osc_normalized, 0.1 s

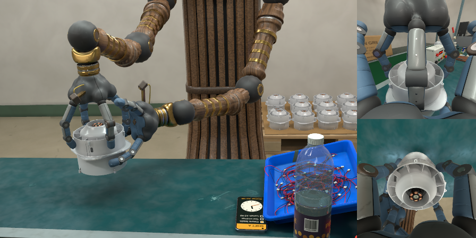R 913 -295 174, -1 2 -100, -74 -67 -1, 138, tips 0 -79 179, 78 0 179, 0 78 179, -79 0 179. L 908 -290 189, 67 -74 6, -56 -44 70, 195, tips 0 141 158, 141 0 160, 2 -108 178, -108 2 178. Camera 2053 138 636, -93 -16 -34, -15 99 -6

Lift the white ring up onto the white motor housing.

[0.000, -0.002, 0.016, 0.000, 0.000, 0.000, -0.25, 0.000, 0.000, 0.000, 0.000, 0.000, 0.000, 0.000, 0.000, 0.000, 0.000, 0.000, 0.000, 0.000, 0.000, 0.000, 0.000, 0.000, 0.000, -1.00, 0.000, 0.000, 0.000, 0.000, 0.000, 0.000, 0.000, 0.000, 0.000, 0.000, 0.000, 0.000]
